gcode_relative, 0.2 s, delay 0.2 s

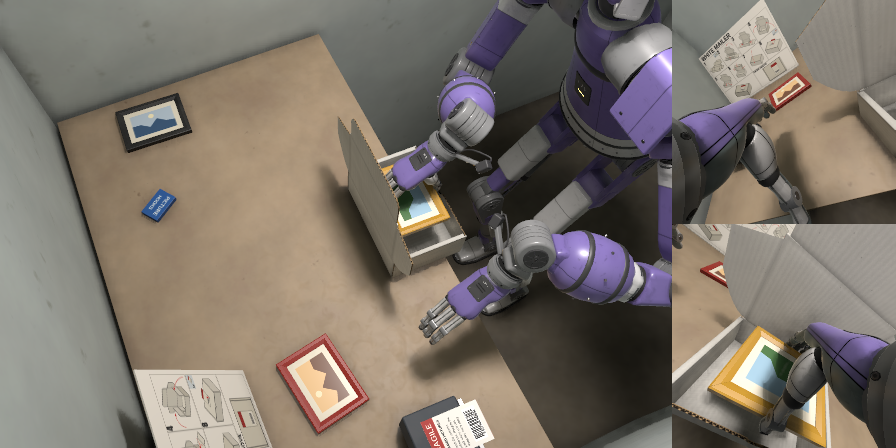R 433 17 908, 5 0 -100, 100 -2 5, 96, tips 15 -19 119, 21 112 121, 5 111 123, -12 111 119. L 457 277 909, 1 0 -100, -99 -16 -2, 96, tips 15 37 107, 21 -130 107, 4 -130 108, -13 -130 104. Base. Camera 835 549 2092, -18 -41 -90, -91 41 0

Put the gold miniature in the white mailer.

T1 G91 G1 X0.3 Y-0.1 Z-28.9
